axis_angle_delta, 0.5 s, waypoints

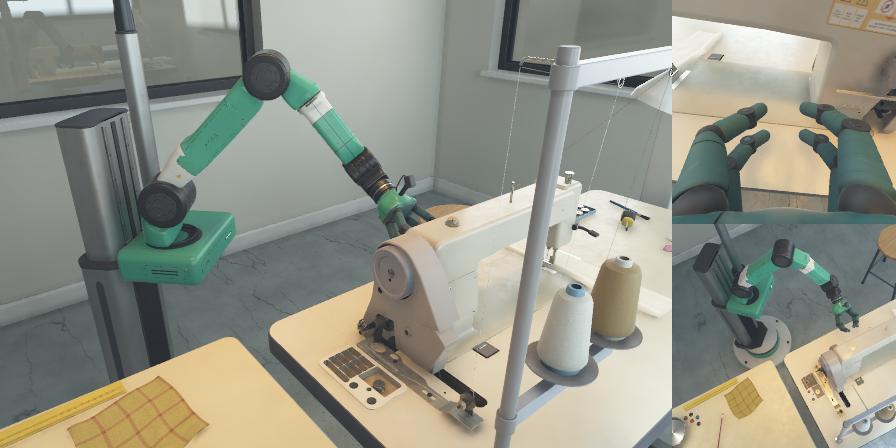R 685 -73 81, 63 -60 -50, -63 -76 11, 35, tips 18 -26 147, 18 26 147, -18 26 147, -18 -26 147. Camera 642 -1097 601, -14 90 -42, 99 15 -1

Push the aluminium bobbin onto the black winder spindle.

position: 8.1 6.3 -1.5; rotation: -0.20 -0.53 -0.82 20.4; gripper: 3.9; thumb: 0.0 -0.2 0.0; index: 0.0 0.2 0.0; middle: 0.0 0.1 0.0; ring: 0.0 -0.2 0.0
